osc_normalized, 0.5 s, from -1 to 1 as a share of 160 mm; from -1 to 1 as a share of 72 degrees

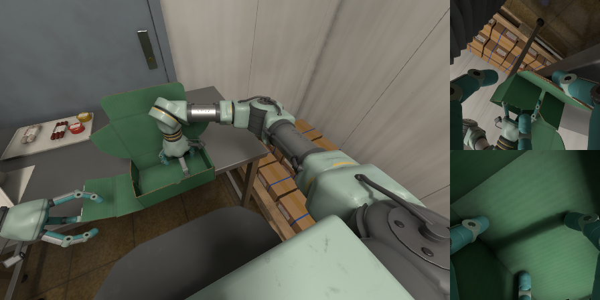R 514 -41 16, 0 0 -100, -52 86 0, 103, tips 0 -57 146, 54 29 145, -53 30 146. L 395 235 70, 2 -71 -70, 41 65 -64, 74, tips 0 46 147, 39 -22 147, -39 -22 146. Base. Camera 93 -31 528, 61 -28 -74, -42 -91 0

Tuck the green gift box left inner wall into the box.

[0.000, 0.000, 0.000, 0.000, 0.000, 0.000, -0.45, 0.000, 0.000, 0.000, 0.000, 0.000, 0.000, 0.000, 0.000, 0.000, -0.068, -0.028, 0.114, 0.053, -0.503, -0.531, -0.04, 0.000, 0.000, 0.000, 0.000, 0.000, 0.000, 0.000, 0.000, 0.000, 0.000, 0.000, 0.000]
